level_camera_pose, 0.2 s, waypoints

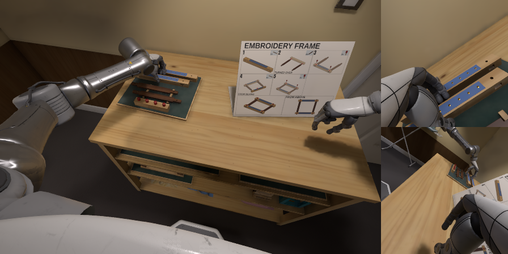R 463 522 353, 0 100 0, -92 0 38, 17, tips 15 28 134, 16 73 135, 7 48 80, -11 43 71. L -150 589 715, 11 99 0, -29 3 -96, 39, tips 14 -24 134, 25 -79 135, 6 -79 135, -11 -79 131. Base. Head 13 55. Camera 632, 0 82 57, 100 0 0
R616630338500600500408500538017t500500500i500500500m500500500r500500500 L463647429511599500471503404039t500500500i500500500m500500500r500500500 B500500500 E500500

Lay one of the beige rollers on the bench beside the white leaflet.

R616631338500600500408500538017r500500501 L463649429t500501500i500501500m500501500r500501500 B500499500 E495499
